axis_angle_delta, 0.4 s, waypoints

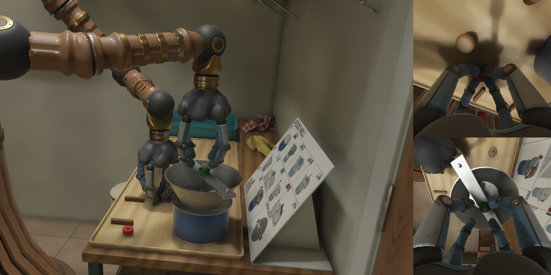R 785 -84 1012, 0 0 -100, 84 -54 0, 55, tips 0 -37 179, 36 0 178, 0 37 178, -37 0 178. L 628 36 825, 0 0 -100, 100 -8 0, 22, tips 0 20 179, 21 0 178, 0 -22 179, -21 0 178. Base. Camera 958 -901 1337, -19 93 -31, 97 22 6

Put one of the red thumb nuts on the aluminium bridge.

right position: -7.1 -3.7 2.1; rotation: 0.04 0.18 0.98 1.4; gripper: 5.9; thumb: 0.0 -0.2 0.0; index: 0.3 0.0 0.0; middle: 0.0 0.2 0.0; ring: -0.2 0.0 0.0
left position: -0.2 0.0 1.1; gripper: 0.7; thumb: 0.0 -0.9 -0.4; index: -0.9 0.0 -0.5; middle: 0.0 1.2 -0.6; ring: 1.1 0.0 -0.5
base: 0.0 0.0 0.0
